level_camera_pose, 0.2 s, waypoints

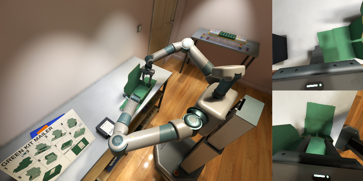R 139 904 982, -1 100 1, 86 1 -50, 63. L -60 962 638, -30 93 20, 55 0 84, 0. Base. Camera 1845, 3 73 68, 100 -4 0
R535726495499600501586501450063 L485740409470593520555500584000 B500500500

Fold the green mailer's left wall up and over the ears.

R535730495500600500586500449065 L486734411473592528545486588000
